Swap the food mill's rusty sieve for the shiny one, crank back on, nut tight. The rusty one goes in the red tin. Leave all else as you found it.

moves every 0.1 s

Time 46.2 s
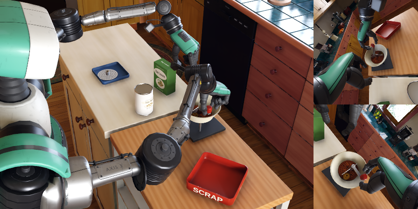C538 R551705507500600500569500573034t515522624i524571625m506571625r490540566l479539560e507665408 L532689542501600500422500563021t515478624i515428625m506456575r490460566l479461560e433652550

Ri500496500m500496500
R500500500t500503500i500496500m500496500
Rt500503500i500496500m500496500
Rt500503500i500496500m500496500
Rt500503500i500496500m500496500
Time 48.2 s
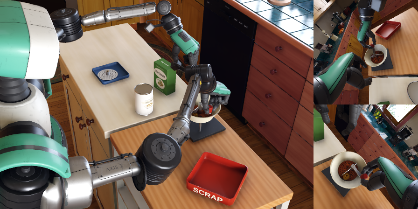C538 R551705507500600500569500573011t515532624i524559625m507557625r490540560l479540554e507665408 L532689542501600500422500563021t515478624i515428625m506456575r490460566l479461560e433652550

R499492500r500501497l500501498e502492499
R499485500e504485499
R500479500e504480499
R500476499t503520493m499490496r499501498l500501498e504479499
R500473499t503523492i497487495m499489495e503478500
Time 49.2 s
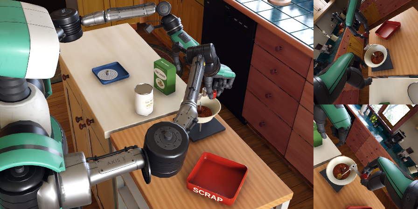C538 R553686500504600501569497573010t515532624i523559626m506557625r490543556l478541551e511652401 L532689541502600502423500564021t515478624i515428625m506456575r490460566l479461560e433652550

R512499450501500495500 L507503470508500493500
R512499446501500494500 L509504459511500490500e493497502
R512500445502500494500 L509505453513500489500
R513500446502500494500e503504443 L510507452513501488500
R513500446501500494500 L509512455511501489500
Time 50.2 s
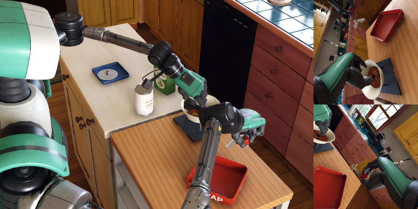C538 R569685444528596507565476572010t515533624i523559626m506556625r490543556l478541551e511659346 L540705512525592531423500563021t515478624i515428625m506456575r490460566l479461560e435655549

R513499447502500494500t502527488i498484493m500488494e477500455 L499507500
R514499446501500494500e475498458
R514499446501500494500
R514499448502500493500 L500500501
R512499452502500493500
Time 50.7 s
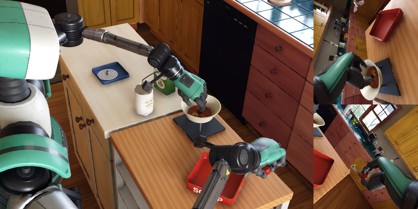C538 R577685417539592510562466571010t514533624i524558625m507557625r490543556l478541551e498658324 L540706512525592530423500563021t515478624i515428625m506456575r490460566l479461560e435656549

R510499458501501495500
R508499470501501497500
R505499482501500498500
hold
hold
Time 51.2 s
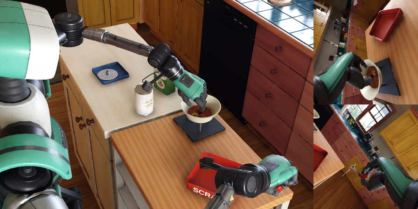C538 R580684405543589511560462570010t514533624i524558625m507557625r490543556l478541551e490657317 L540706512525592530423500563021t515478624i515428625m506456575r490460566l479461560e435656549

R500500501t504527489i497485494
R500500500
hold
hold
L500505500
L500512500501499500500t500495500i500504500m500500499r500500499l500500499
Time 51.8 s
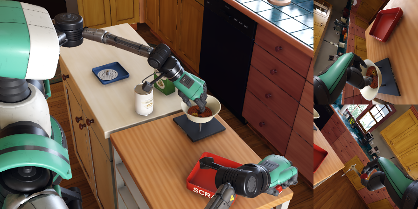C538 R580685405543590511560462570010t515533624i524558625m507557625r490543556l478541551e490657317 L540707512525592531423500563021t515478624i515428625m506456575r490460566l479461560e435656549

L500517500501499499500t500499500i500501500
L500517499t500495499i500504499
L500514500t500501500i500500501m500500501e502501499
L500511500500499500500i500500501r500500501
L500506500
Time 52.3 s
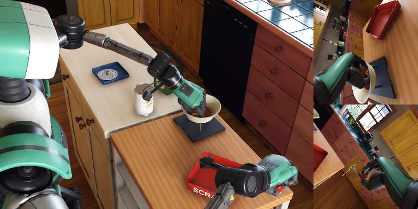C538 R580685405543590511560462570010t515533624i524558625m507557625r490543556l478541551e490657317 L541715512525591532422500562018t515476624i515429626m506457574r490460566l478461559e435657549

hold
Li500500499
Lt500498500i500505499
Rt505527490 Lt500496500i500506499
Li500504500
Lt500496500i500504500
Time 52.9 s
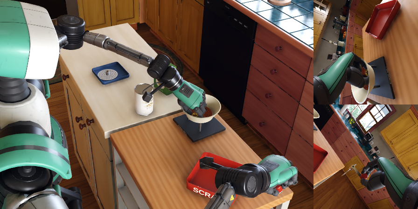C538 R580685405543590511560462570010t515533624i524559625m507557625r490543556l478541551e490657317 L540715512525591532421500562013t515473624i515434625m506457575r490460566l478461559e435658549

Lt500496500
Lt500496500i500504500
Lt500496500i501504500
Lt500496499i500503499m500500499r500500499
Lt500490497i501509497m500500497r500500497l501500498
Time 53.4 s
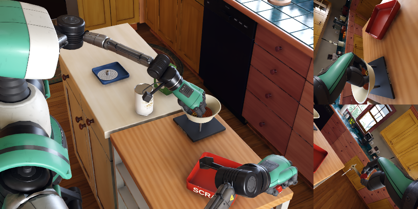C538 R580685405543590511560462570010t515533624i524559625m507557625r490543556l478541551e490657317 L540715512525591532421500562010t515471625i515437625m506456574r490460566l478461559e436658549

Lt501484495i502515495
Lt502484495m500500497r500500497l501499497
Lt502483495i502516495m500500497r500500497
Lm500500497r500500497l500500498
Lm500500497r500500497l500500498
Lm500500497r500500497l500500498
hold
Lm500500497r500499497l500499498
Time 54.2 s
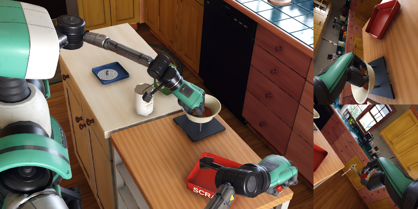C538 R580685405543590511560462570010t515533624i524559625m507557625r490543556l478541551e490657317 L540715512525591532422500562008t515470624i515438625m506456567r490460559l479460553e436658549

hold
Lm500500497l500499498
hold
Lt503483495m500499498r499499499l500499499
L500498500
L500493500
L500487500r500498499
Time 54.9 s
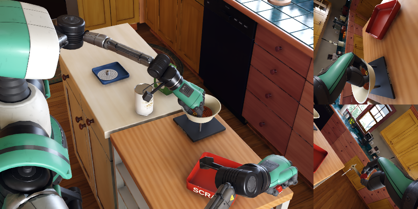C538 R580685405543590511560462570010t515533624i524559625m507557625r490543556l478541551e490657317 L541714512525591532421500562008t516470624i515438625m507455563r490458556l478458551e435657549

L500481500
L500476500
L499475499499499500500
L496477496498498501500
L490483491494494504500
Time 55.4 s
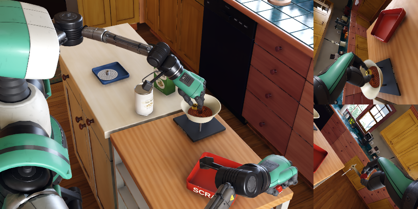C538 R580685405543590511560462570010t515533624i524559625m507557625r490543556l478541551e490657317 L540703511525592531421501561008t516470624i515438625m507455563r490457556l478458551e435654549

L484491485490491506500
L480498482488489507500
L479501482488489507500
L480502483487489506500
L481503484487488506500
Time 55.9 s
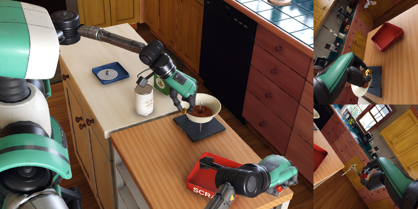C538 R580685405543590511560462570010t515533624i524559625m507557625r490543556l478541551e490657317 L530702502510598515411502545008t516470624i515438625m507455563r490457556l478458551e431654550

L483504486487488505500
L485506487486489504500
L486507489486489503500
L487508491485490502500
L488509493485490501500
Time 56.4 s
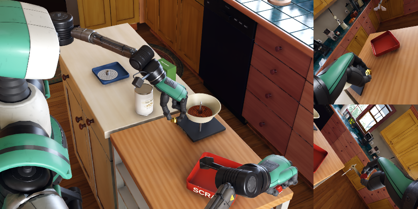C538 R580685405543590511560462570010t515533624i524559625m507557625r490543556l478541551e490657317 L522705495503600491403505525008t516470624i515438625m507455563r490457556l478458551e425656551

L489509493485489501500
L490510493485489501500
L491511495485490501500
L491511495485490500500
L491511496485489499500
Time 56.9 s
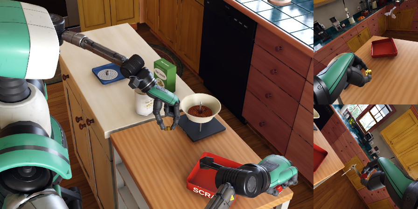C538 R580685405543590511560462570010t515533624i524559625m507557625r490543556l478541551e490657317 L517711491506594465400508504008t516470624i515438625m507455563r490457556l478458551e417658552

L491512496485489499500
L492512495485489499500
L492512495485490499500t501484495i503515495
L491512495485490500500
L491512495485489500500
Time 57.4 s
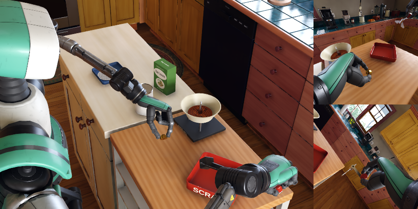C538 R580685405543590511560462570010t515533624i524559625m507557625r490543556l478541551e490657317 L513717488517581444402508482008t515470624i516438625m507455563r490457556l478458551e410659552

L491512495485489499500
L491512495485489499500
L491512494485490500500
L492511495487491500500
L494509496489492500500e497505499
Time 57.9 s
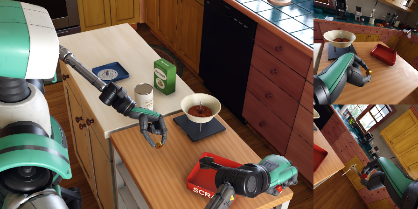C538 R580685405543590511560462570010t515533624i524559625m507557625r490543556l478541551e490657317 L510723485530564430407502463008t515470624i516438625m507455563r490457556l478458551e405663551

L496505497
hold
L500500500499500500500
hold
hold
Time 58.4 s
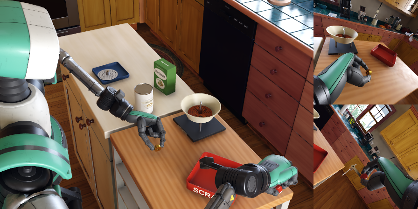C538 R580685405543590511560462570010t515533624i524559625m507557625r490543556l478541551e490657317 L509724484533560427409500459008t515470624i516438625m507455563r490457556l478458551e405663551

Lt503484495
hold
hold
L500503500
L500508500
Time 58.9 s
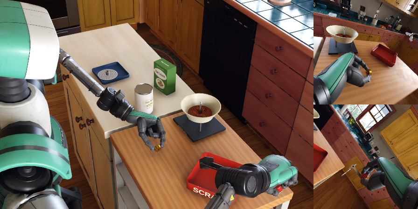C538 R580685405543590511560462570010t515533624i524559625m507557625r490543556l478541551e490657317 L509725484533560427409500459008t515470624i516438625m507455563r490457556l478458551e405664551

L499510500
L499509500
Rt505527489i496484494 L500507501
L500505500
L500503500t504484495
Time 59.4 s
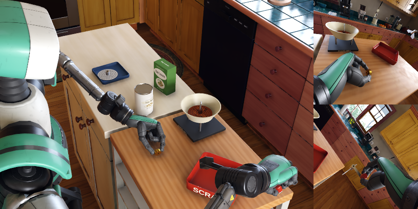C538 R580685405543590511560462570010t516533624i523559626m507557625r490543556l478541551e490657317 L509729484533560427409500459008t515470624i516438625m507455563r490457556l478458551e406666551

hold
hold
hold
hold
L500499500501499500500t501492498i501508498
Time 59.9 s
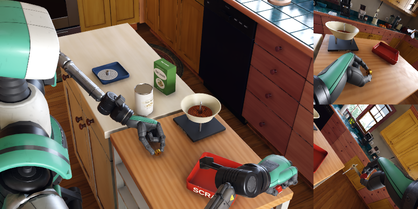C538 R580685405543590511560462570010t517533624i523559626m506556625r490543556l478541551e490657317 L509729484533560427409500459009t517470624i516438625m507455563r490457556l478458551e406667551

Lt499500500i500501500
L499499500500499500500t500501500i500499500
Rt502527489i498482493m499489495 Lt500501500i500499500
Lt501501500i500498500
Lt500502500i500498500
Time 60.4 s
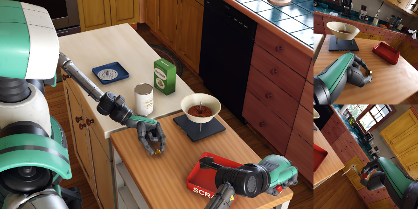C538 R580685405543590511560462570009t515533624i526558626m506557625r490543556l478541551e490657317 L509729484534560428409500457012t517472624i516435626m507455563r490457556l478458551e406667551

L501498500503501501500t500507500i500492500m500501504r500502504l501502502
Ri495485494m499488494 L501497500508501503500t499507500i499493500m500502507r500501503l500501502
L501496499513500505500t499505500i499494500m500502508r500502507l501502506
L501497498516500507500t499502500m500500506r500500504l500500504
L502497497518500508500m500499504r500500504l500501502
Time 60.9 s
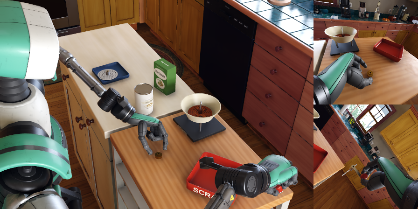C538 R580685405543590511560462570010t515533624i524559626m506556625r490543556l478541551e490657317 L509728484528576441409501458022t516479624i515427626m507457572r490459562l478460556e409665551

L502498497519500509500t499500500r500500502l500500502
L501498498519500509500m500500502r500500502
L501498498519500508500r500500502
Ri497483493m500489494 L502498497519500508500l500500502
L502498496519500508500r500501501
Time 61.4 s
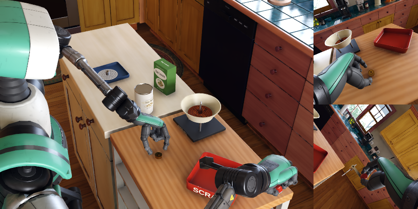C538 R580685405543590511560462570010t515533624i525558626m506557625r490543556l478541551e490657317 L509728484514594470409500458022t515479624i515427626m507457574r490459565l478460559e420668550

L502498497519500508500r500501501l501500501
L502499498519500508500
L502499497519500508500l501501500e538505488
L502499497519500508500
L502500497519499508500
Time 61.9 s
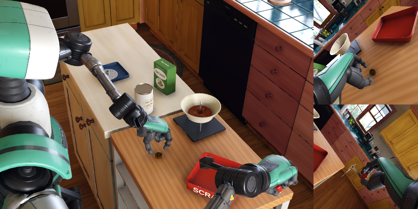C538 R580685405543590511560463570009t515533624i526558626m507557625r490543556l478541551e490657317 L509728483499600503409500459022t515479624i515427626m507457574r490460566l479461559e439671545

L502501496518499508500
L502501496518500508500
Rt505527489m499488494 L502500497519500508500
L501501497519500508500
L501501497519500508500e531499475
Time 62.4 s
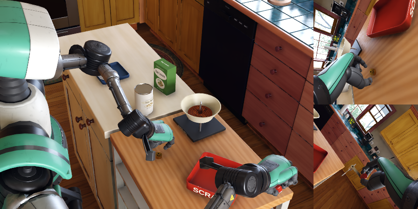C538 R580685405543590511560463570010t516533624i526558626m507557625r490543556l478541551e490657317 L510728483484592535409500459022t515479624i515427626m507457574r490460566l479461559e456674534

L501502497519500508500
L502502496518500508500e531487474
L501502496514500507500e529477477
L501501499510500505500e523474481
L500500501506500502500
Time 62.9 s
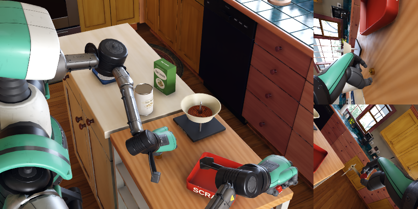C538 R580685405543590511560462570010t516533624i526558626m507557625r490543556l478541551e490657317 L510728482474578557409500458022t515479624i515427626m507457574r490460566l479461559e471666521

hold
hold
hold
hold
L500501497t500499500i500501500e503496497
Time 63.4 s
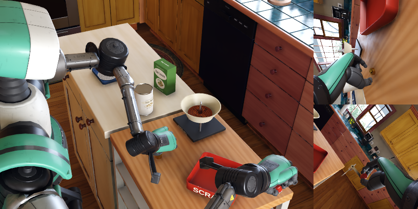C538 R580685405543590511560462570010t516533624i526558626m507557625r490543556l478541551e490657317 L510728483474578558409501459022t515479624i515427626m507457574r490460566l479461559e472665521

Rt505527489i494483492m498488494 L500502494t500494499i500506499m500500499e506494493
L501503492t500498500i500502500m499500500e507495491
L501504491t500494499i500506499m500500499r500500499e506497492
L501504494t500501500i500499500m500500501r500500501e505496493
L500504498r500500501e503495497
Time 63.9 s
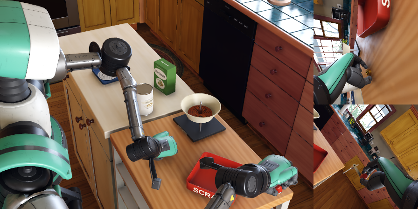C538 R580685405543590511560462570010t517532624i523559626m506556625r490543556l478541551e490657317 L510730479474577558409501459016t515475624i515431625m506457574r490460566l479461559e475663517

L500503500e502496498
Rt503527489m500490495 Lt500503501
Lt501503501
Lt501503501i499498501
Lt502503501i500498501
hold
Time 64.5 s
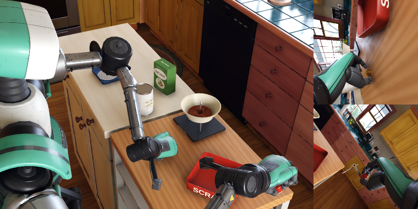C538 R580685405543590511560462570010t517532624i523559626m506556625r490543556l478541551e490657317 L511730479475578558409501459018t514476625i515430626m506457574r490460567l479461559e475662516

Li500498500
Rt501527489 Lt503503500
Lt502497500i500503500
L499502501499499501500t501494500i500505500
Lt501495500i500505500e501496499
Lt502494500i501507500
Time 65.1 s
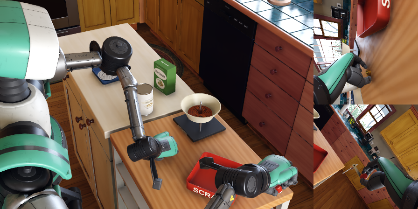C538 R580685405543590511560462570010t517532624i523559626m506556625r490543556l478541551e490657317 L511730479474578557409500458015t514473625i514431626m506457574r490460567l479461559e475661516

Lt501494500i501507500
Li501508500
Lt501494500i501510499
Lt501494500i502511499
Rt500527489m499490495 Lt501495498i502510497r500500499
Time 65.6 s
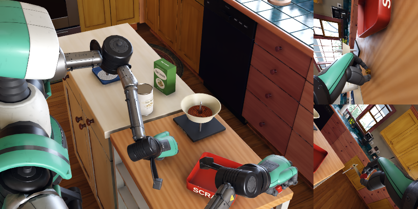C538 R580685405543590511560462570010t517532624i523559626m506556625r490543556l478541551e490657317 L511730479474578557409501458008t514468625i515434627m506457574r490460567l479461559e476660516

Lt502489496i503516495m500500497r500500497l500499498
Lt503483493i504521492l500500497
L498502500t502481494i503521493m500500497r500500497l501500497
Lt502482494m500500497r500500497l501499497
L498501500m500500497r500500497l501499498
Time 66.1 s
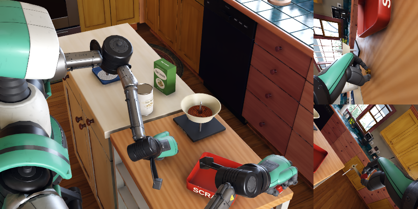C538 R580685405543590511560462570010t514533624i523559626m505556625r490543556l478541551e490657317 L511730479474578557409501458006t515467624i515436626m507456571r490460563l479461556e476660516

L498497501498500500500i504521493m500500497r500500497l500500498e499495503
L498493501495501498500m500500497r500500497l500500498e497488508
L499491503490501496500t502485495i503518494m500500497l500500498e492483515
L498492503486500494500t501490497i501512496m500500497r500499497l500499498e486486523
L498494504484500493500t501491498m500500497
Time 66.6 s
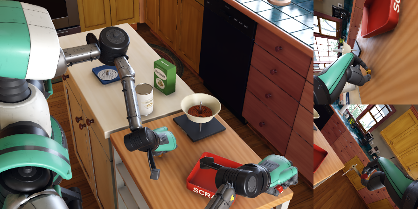C538 R580685405543590511560462570010t514533624i523559626m505556625r490543556l478541551e490657317 L510728479479586547409501458007t515468624i516437626m507456566r490460559l479460553e472655522

L498495504483500493500i501510498l500499499
L499495504483500493500m500499498r499499499l500499499
L498497504483500493500t502489497i501509498
L497497504483500493500
L498497504483500493500
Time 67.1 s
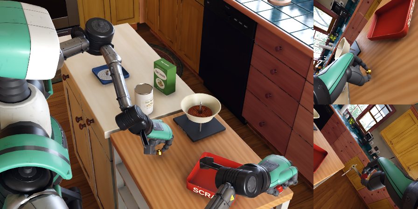C538 R580685405543590511560462570010t514533624i523559626m505556625r490543556l478541551e490657317 L510726480491598519409500459008t515469625i515436626m507455563r490458557l478459551e459655536

L498497505484500492500
L498498505484500492500
L498499504483500493500
L498499504483500493500
L497499504483500493500i502511497r500499500
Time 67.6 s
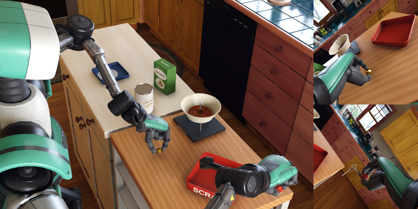C538 R580685405543590511560462570010t514533624i523559626m505556625r490543556l478541551e490657317 L510726482505599489409500459008t515468625i515436626m507455563r490458557l478459551e440657547

L498500504483500492500
L498501504483500492500
L498501504483500493500t501489497
L498501504483500493500
L498502504483500493500t501490497i501510497r500499499
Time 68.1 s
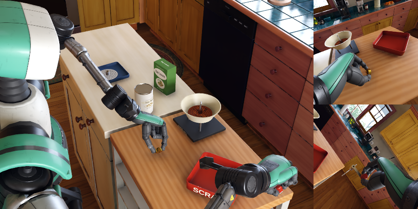C538 R580685405543590511560462570010t514533624i523559626m505556625r490543556l478541551e490657317 L509726483518590460409500458008t515469625i516436626m507455563r490458557l478459551e422659552

L498502504483500492500t501489497i501511497
L498502504483500492500t502490497i501510497
L498502504483500493500
L498503503483500493500
L498504502485500494500t501490497
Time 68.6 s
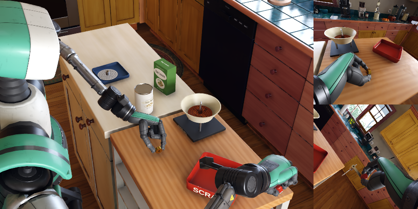C538 R580685405543590511560462570010t514533624i523559626m505556625r490543556l478541551e490657317 L509727484530571436409501458008t515469624i515437626m507455563r490457556l478459551e411661552

L498505502488500495500t501489497i501511497
L498505501493500497500t501490497i501510497
L499506500
hold
hold
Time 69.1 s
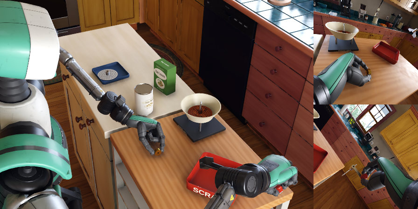C538 R580685405543590511560462570010t514533624i523559626m505556625r490543556l478541551e490657317 L509729484533562428409500458008t515469624i515437626m507455563r490457556l478459551e409663551

hold
hold
hold
L500501500
L500502500
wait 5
L499501500
